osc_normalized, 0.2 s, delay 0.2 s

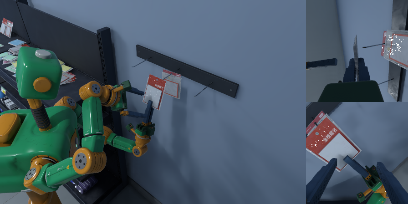R 413 42 1323, 68 41 -60, 7 -86 -51, 80. L 450 100 1278, 24 27 93, 67 65 -36, 5. Camera 404 -628 1873, 6 78 -63, 100 -7 0

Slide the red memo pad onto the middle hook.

[-0.001, 0.002, 0.000, 0.000, 0.000, 0.000, -1.00, 0.000, 0.000, 0.000, 0.000, 0.000, 0.000, 0.99]
